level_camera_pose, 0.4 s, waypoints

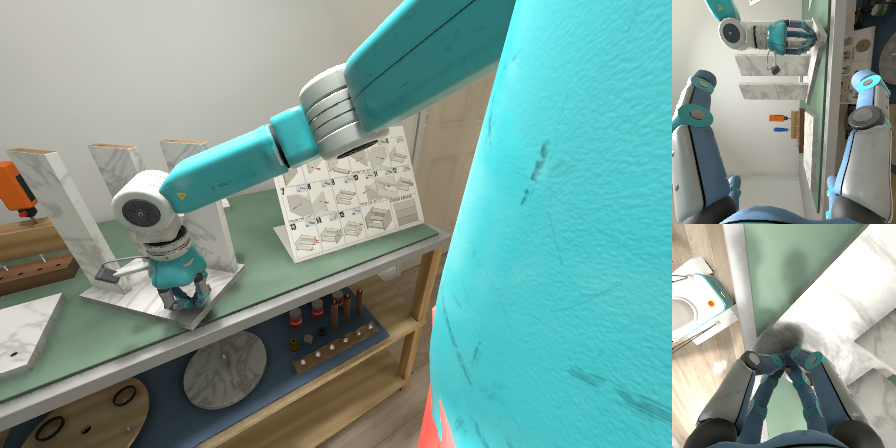R -268 361 335, -5 100 6, 27 -5 96, 0, tips 0 -3 120, 6 0 122, 0 10 122, -6 0 121. L -328 287 26, -23 -2 97, 68 71 18, 126, tips 0 86 115, 86 0 115, 0 -86 115, -86 0 115. Base. Head -59 30. Camera 400, 0 50 87, 100 0 0
R433590334495600506527495596000t500500500i500500500m500500500r500500500 L418572257477498597568571518126t500500500i500500500m500500500r500500500 B500500500 E500500

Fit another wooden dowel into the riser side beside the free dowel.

R434590335495600506527495596001t500498500i502500500m500501501r499500500
